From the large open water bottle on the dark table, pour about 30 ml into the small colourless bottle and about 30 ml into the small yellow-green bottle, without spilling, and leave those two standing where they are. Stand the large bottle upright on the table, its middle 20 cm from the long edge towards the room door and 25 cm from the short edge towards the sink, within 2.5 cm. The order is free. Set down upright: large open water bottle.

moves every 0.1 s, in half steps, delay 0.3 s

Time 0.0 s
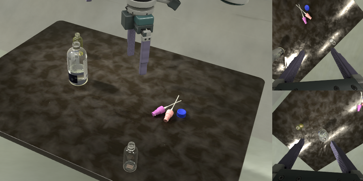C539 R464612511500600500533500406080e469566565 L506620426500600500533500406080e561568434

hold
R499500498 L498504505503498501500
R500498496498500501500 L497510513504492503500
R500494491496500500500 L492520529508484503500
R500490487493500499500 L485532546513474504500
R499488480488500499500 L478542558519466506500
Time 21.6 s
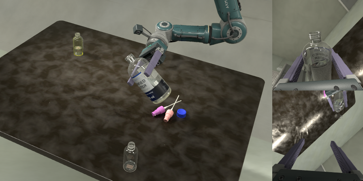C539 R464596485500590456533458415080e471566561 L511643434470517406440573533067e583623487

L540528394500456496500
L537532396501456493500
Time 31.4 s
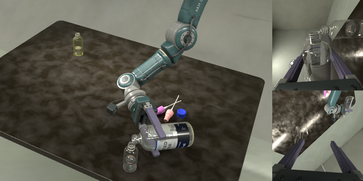C539 R464596485500590456533458415080e471566561 L525664394536514408489599511067e542624473

hold
hold
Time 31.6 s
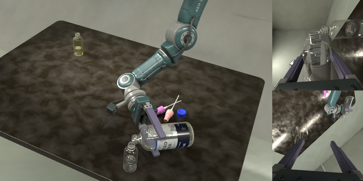C539 R464596485500590456533458415080e471566561 L525664394536514408489599511067e542624473

hold
hold
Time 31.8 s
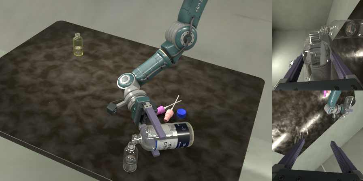C539 R464596485500590456533458415080e471566561 L525664394536514408489599511067e542624473

hold
L500496500497500504500
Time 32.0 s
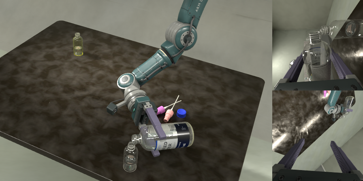C539 R464596485500590456533458415080e471566561 L524664394536514408489599511067e542624473

L500492500497500508500e513502495
L500484500495500516500e527504495
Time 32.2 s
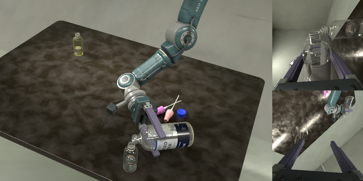C539 R464596485500590456533458415080e471566561 L524664394536514408489599511067e542624473

L501478502494500523500
L504474503491500531500
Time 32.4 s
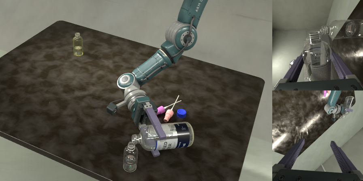C539 R464596485500590456533458415080e471566561 L524664394536514408488599510067e542624473

L507472505490502537500
L510472506489502539500
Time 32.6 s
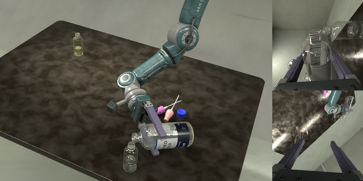C539 R464596485500590456533458415080e471566561 L524662394535514408482598509067e546625472

L512476510489502539500
L512480510490500541500
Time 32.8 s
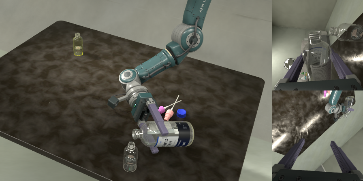C539 R464596485500590456533458415080e471566561 L525660395533516407469595505067e550626473

L513482512489502539500
L514482513489502539500
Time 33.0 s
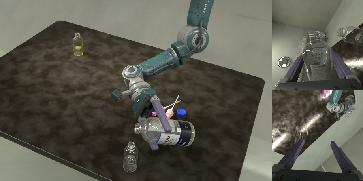C539 R464596485500590456533458415080e471566561 L526658395531517406460591503067e554627474

L514484515489502539500
L514486518490502541500e540500513
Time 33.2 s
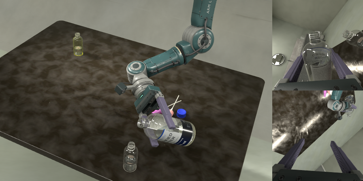C539 R464596485500590456533458415080e471566561 L527656396528518406447585500067e558627476

L514488518490502539500
L513488520490502539500
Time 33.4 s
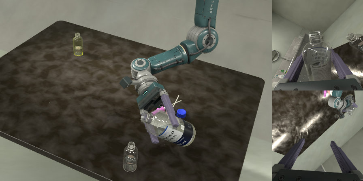C539 R464596485500590456533458415080e471566561 L528654398525518405437578498067e562627477

L513490520490502539500
L512492523491504540500
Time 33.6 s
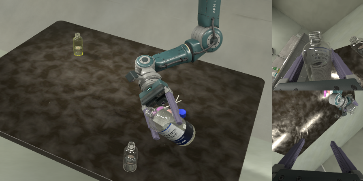C539 R464596485500590456533458415080e471566561 L529653399522518404427568496067e566627479

L512492523490504539500
L508492525490504539500
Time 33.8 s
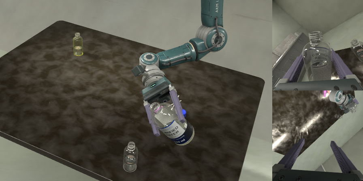C539 R464596485500590456533458415080e471566561 L530652401519518403419558495067e569627481

L506494529491504540500
L502500530491504540500
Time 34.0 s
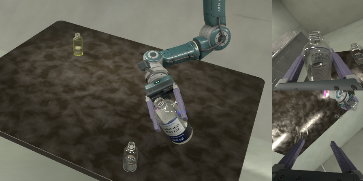C539 R464596485500590456533458415080e471566561 L532652403515518403412547495067e573627483

L501506533493504539500e523494518
L495516534493506535500
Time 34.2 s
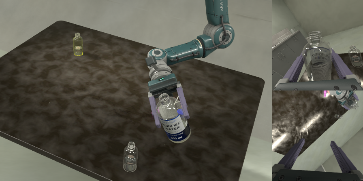C539 R464596485500590456533458415080e471566561 L532651406512516402406535495067e576627485

L490528532494506532500
L487546527497504524500
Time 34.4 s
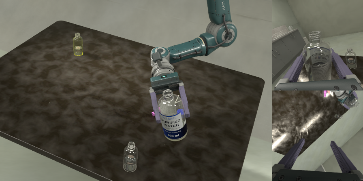C539 R464596485500590456533459415080e471566561 L533651410507515401402519495067e578626488

L488554520497502517500
L492552511
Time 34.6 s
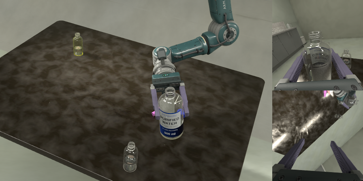C539 R464596485500590456533458415080e471566561 L532652412504514401401511497067e579626489

L496544505
L498532501
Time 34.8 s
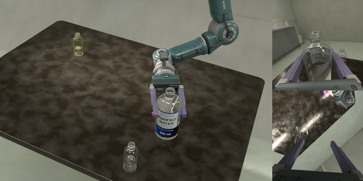C539 R464596485500590456533459415080e471566561 L531657415502513401400503498067e577627490

L499520498
hold
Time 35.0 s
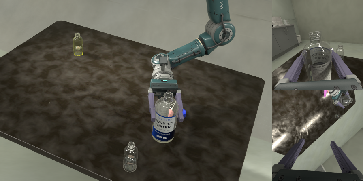C539 R464596485500590456533459415080e471566561 L530663416502512401400500498067e575627490

L500502500
hold
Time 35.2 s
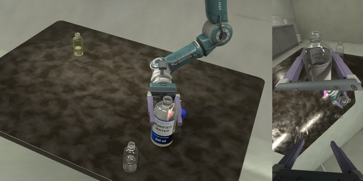C539 R464596485500590456533459415080e471566561 L530665416502512401400501498067e573628490

hold
L500502500501500502513
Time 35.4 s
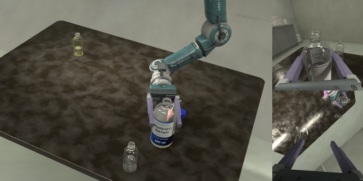C539 R464596485500590456533458415080e471566561 L530665415502512401400501498067e573628490

hold
hold
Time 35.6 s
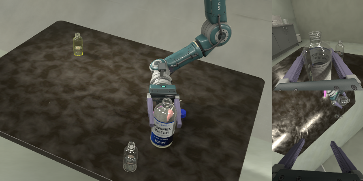C539 R464596485500590456533458415080e471566561 L530665415502512401400501498067e573628490

hold
hold
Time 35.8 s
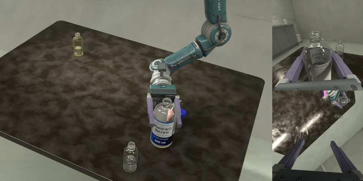C539 R464596485500590456533458415080e471566561 L530665415502512401400500498067e573628490

hold
hold
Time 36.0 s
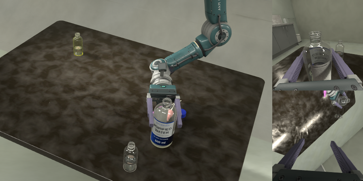C539 R464596485500590456533458415080e471566561 L530666415502513401400500498079e573628490

hold
L500498509
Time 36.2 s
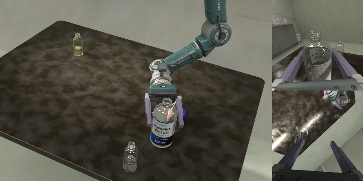C539 R464596485500590456533458415080e471566561 L530666415502513401400500498080e573628490

L501498520
L500498540
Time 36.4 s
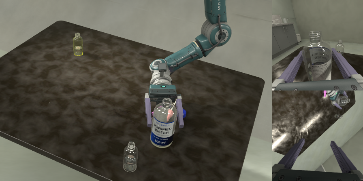C539 R464596485500590456533458415080e471566561 L530666415502513401400500498080e573628490

L499496555
L498494566
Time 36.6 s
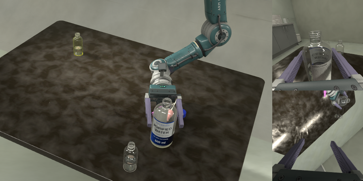C539 R464596485500590456533458415080e471566561 L530665416502513401400500498080e574628491

L499494568
L499494564
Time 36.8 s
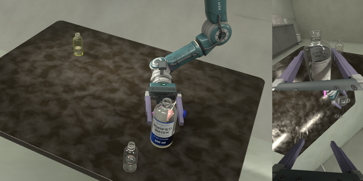C539 R464596485500590456533458415080e471566561 L530665422502513401400500498080e574628494

L499494555e505498522
L499496538
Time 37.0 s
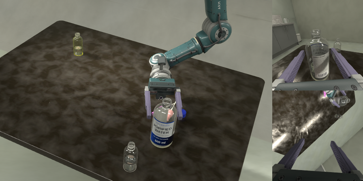C539 R464596485500590456533459415080e471566561 L530665426502513401400500498080e575627497

L501498524
L501500511
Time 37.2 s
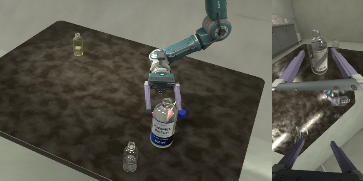C539 R464596485500590456533459415080e471566561 L530664432502513401400500498080e575627500

hold
hold
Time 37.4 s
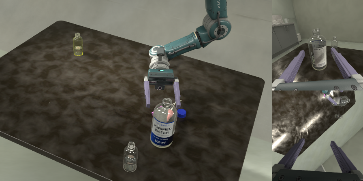C539 R464596485500590456533459415080e471566561 L530664436502513401400500498080e576627501

hold
hold
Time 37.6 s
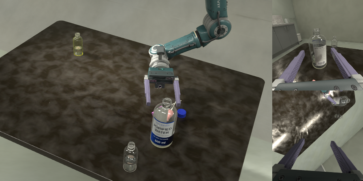C539 R464596485500590456533458415080e471566561 L530664437502513401400500498080e576627501

hold
hold
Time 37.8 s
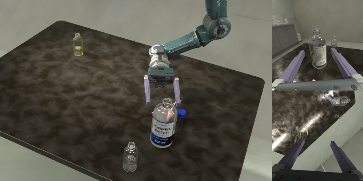C539 R464596485500590456533458415080e471566561 L530664437502513401400500498080e576627501

hold
hold
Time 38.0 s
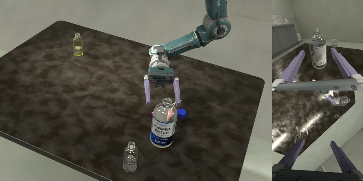C539 R464596485500590456533458415080e471566561 L530664437502513401400500498080e576627501

hold
hold
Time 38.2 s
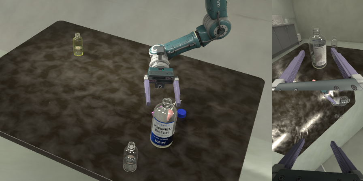C539 R464596485500590456533458415080e471566561 L530664437502513401400500498080e576627501

hold
hold
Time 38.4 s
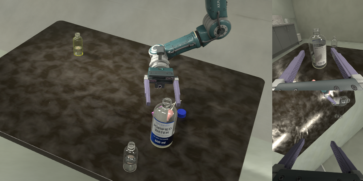C539 R464596485500590456533458415080e471566561 L530664437502513401400500498080e576627501

hold
hold
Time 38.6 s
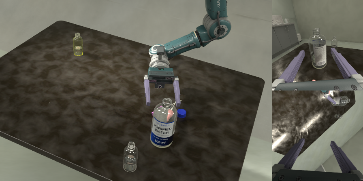C539 R464596485500590456533458415080e471566561 L530664437502513401400500498080e576627501

hold
hold
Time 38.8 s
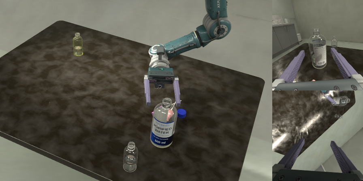C539 R464596485500590456533458415080e471566561 L530664437502513401400500498080e576627501

hold
hold
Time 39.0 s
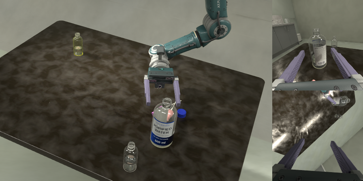C539 R464596485500590456533458415080e471566561 L530664437502513401400500498080e576627501

done
